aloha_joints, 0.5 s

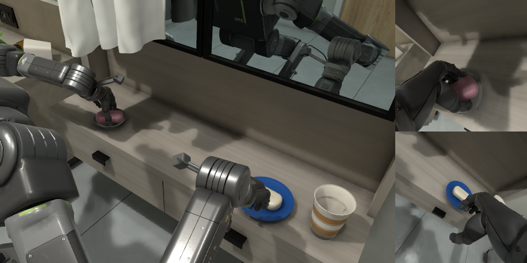R joints -13 54 52 129 66 -74 9, 422 -456 101, 0 0 -100, 100 0 0, 66, tips 15 6 124, 21 87 125, 4 87 125, -13 87 121, -27 90 109. L joints 92 32 -84 115 31 -103 120, 574 113 35, 11 -14 -98, -76 -65 1, 64, tips 15 -8 125, 20 -87 126, 4 -87 126, -12 -86 122, -28 -94 107. Torso joints 30. Camera -18 -652 688, 65 45 -61, 59 -81 2
[1.607, 0.560, -1.464, 2.012, 0.544, -1.802, 2.101, 0.66, 0.015, -0.008, 0.125, 0.020, -0.087, 0.126, 0.004, -0.087, 0.126, -0.012, -0.086, 0.122, -0.028, -0.094, 0.107, -0.231, 0.948, 0.908, 2.253, 1.152, -1.291, 0.163, 0.69, 0.015, 0.006, 0.124, 0.021, 0.087, 0.125, 0.004, 0.087, 0.125, -0.013, 0.087, 0.121, -0.027, 0.090, 0.109, 0.030]

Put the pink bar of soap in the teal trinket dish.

[1.622, 0.558, -1.444, 2.029, 0.566, -1.830, 2.094, 0.71, 0.015, -0.004, 0.124, 0.020, -0.087, 0.126, 0.004, -0.087, 0.126, -0.013, -0.090, 0.122, -0.027, -0.090, 0.109, -0.231, 0.948, 0.909, 2.254, 1.152, -1.292, 0.163, 0.69, 0.015, 0.006, 0.124, 0.021, 0.087, 0.125, 0.004, 0.088, 0.125, -0.013, 0.087, 0.121, -0.028, 0.090, 0.108, 0.030]
